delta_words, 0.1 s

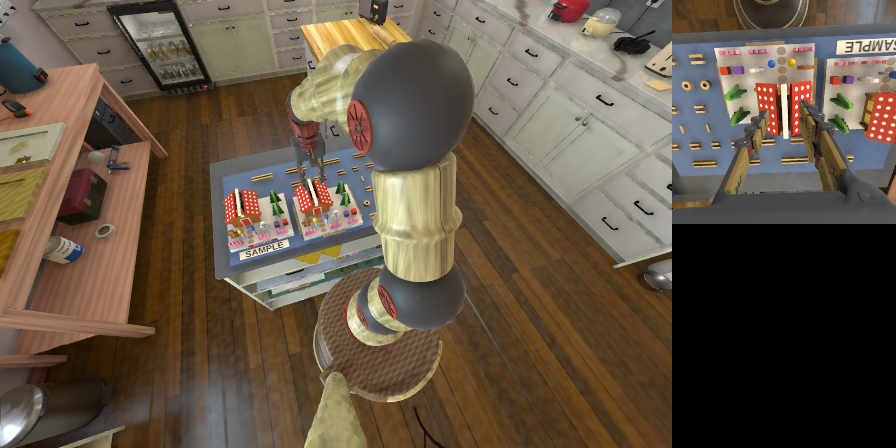R -81 612 529, -1 100 0, -95 -1 -30, 46. Base. Camera 836, 0 87 50, 100 0 0

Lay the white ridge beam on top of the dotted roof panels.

R right 9 up 31 near 30 open 36 B500500500
